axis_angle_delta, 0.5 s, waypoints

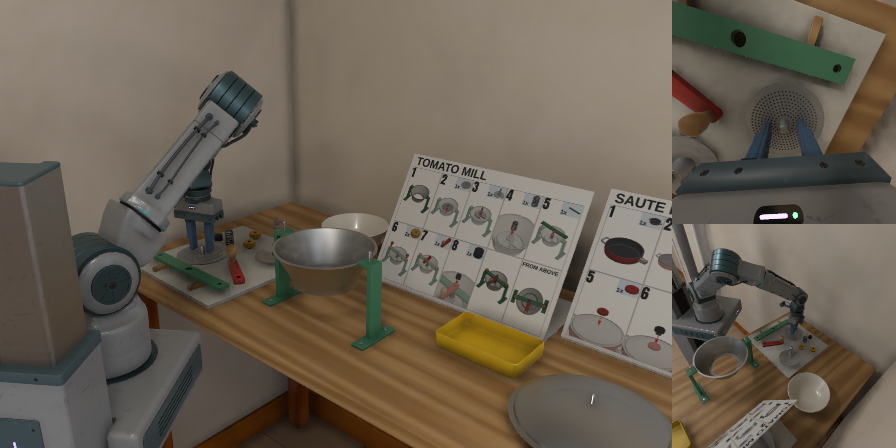R 569 -2 35, 0 0 -100, 27 96 0, 36. Camera -849 -505 656, 93 11 -36, 12 -99 0

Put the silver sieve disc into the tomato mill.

position: 0.0 0.0 -0.8; rotation: 0.04 0.32 0.95 0.6; gripper: 0.0
